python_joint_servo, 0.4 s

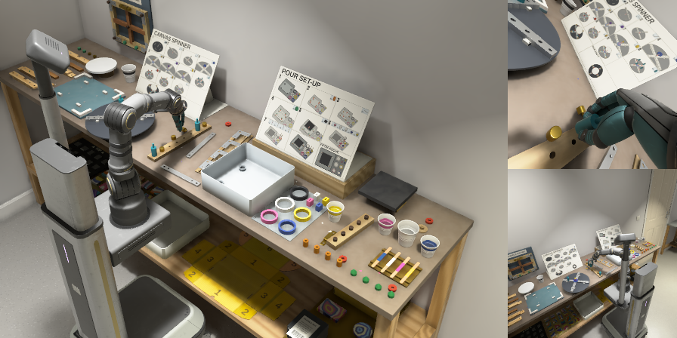R joints -69 -4 -54 115 13 32 -25, 458 139 921, -1 0 -100, 86 50 0, 15, tips 12 25 105, 21 53 105, 6 53 105. Torso joints 418. Base. Camera -863 -1423 2248, 60 52 -61, 66 -75 -1
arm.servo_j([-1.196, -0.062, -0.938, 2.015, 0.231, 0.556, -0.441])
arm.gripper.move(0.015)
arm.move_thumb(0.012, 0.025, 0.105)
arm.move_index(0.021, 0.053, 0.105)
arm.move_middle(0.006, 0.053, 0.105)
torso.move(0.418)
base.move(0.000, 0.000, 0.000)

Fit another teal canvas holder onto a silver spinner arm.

arm.servo_j([-1.255, 0.013, -0.744, 1.887, 0.059, 0.605, -0.076])
arm.gripper.move(0.001)
arm.move_thumb(0.014, 0.036, 0.101)
arm.move_index(0.019, 0.046, 0.103)
arm.move_middle(0.006, 0.049, 0.103)
